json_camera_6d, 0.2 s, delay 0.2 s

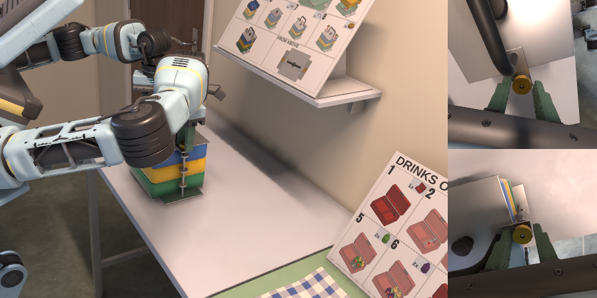R -100 -16 1138, -9 87 48, 51 46 -73, 33. L -205 -105 1278, -9 87 49, -99 -6 -8, 33. Base. Camera 711, 9 -87 -48
{"right": {"position": [-0.100, -0.016, 1.138], "rotation": [0.856, -0.183, 0.484, 0.510, 0.458, -0.729], "gripper": 0.033}, "left": {"position": [-0.205, -0.105, 1.278], "rotation": [0.046, 0.491, -0.870, -0.995, -0.055, -0.084], "gripper": 0.033}, "base": [0.000, 0.000, 0.000]}

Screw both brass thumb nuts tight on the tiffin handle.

{"right": {"position": [-0.101, -0.016, 1.138], "rotation": [0.154, -0.467, 0.871, 0.985, 0.144, -0.097], "gripper": 0.033}, "left": {"position": [-0.205, -0.105, 1.278], "rotation": [0.794, 0.354, -0.494, -0.601, 0.336, -0.725], "gripper": 0.033}, "base": [0.000, 0.000, 0.000]}
